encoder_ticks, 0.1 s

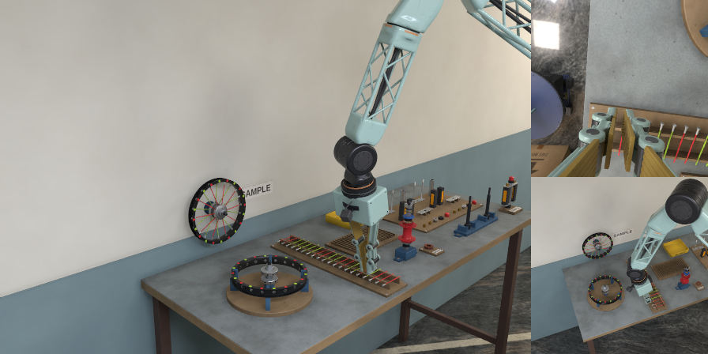R joints -1 50 112 -24 29 -26, 690 -52 91, -15 -20 -97, 77 -64 2, 9. Torso joints 260. Base. Camera 802 1319 733, 12 -95 -28, -99 -12 0
2033,2615,3327,1772,2379,1751,9,260,0,0,2048

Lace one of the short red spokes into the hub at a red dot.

2025,2627,3344,1768,2360,1766,10,260,0,0,2048
